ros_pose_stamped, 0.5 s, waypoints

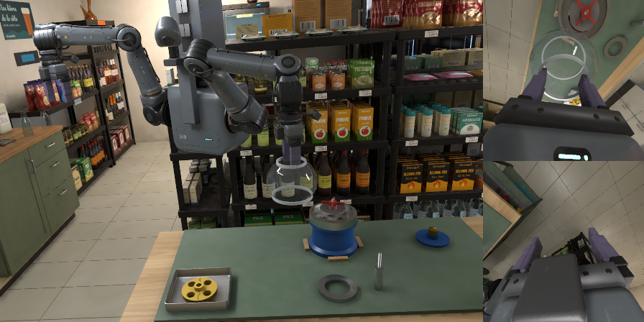R 429 -345 509, 0 0 -100, 0 -100 0, 94. L 268 509 313, 0 -1 -100, 74 68 -1, 62. Base. Camera 1256 967 716, -79 -51 -34, -52 85 -7
right_pose: {position: {x: 0.4285, y: -0.3455, z: 0.5087}, orientation: {x: -1.000, y: 0.000, z: -0.001, w: 0.000}}
right_gripper: {position: 0.0940}
left_pose: {position: {x: 0.2677, y: 0.5087, z: 0.3128}, orientation: {x: -0.402, y: -0.916, z: 0.003, w: 0.001}}
left_gripper: {position: 0.0622}
base: {forward: 0.0000, left: 0.0000, turn_left: 0.000}

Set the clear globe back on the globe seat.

right_pose: {position: {x: 0.4283, y: -0.3452, z: 0.5091}, orientation: {x: -1.000, y: 0.000, z: -0.001, w: 0.000}}
left_pose: {position: {x: 0.2219, y: 0.6003, z: 0.3441}, orientation: {x: -0.403, y: -0.915, z: 0.000, w: 0.001}}
left_gripper: {position: 0.0675}
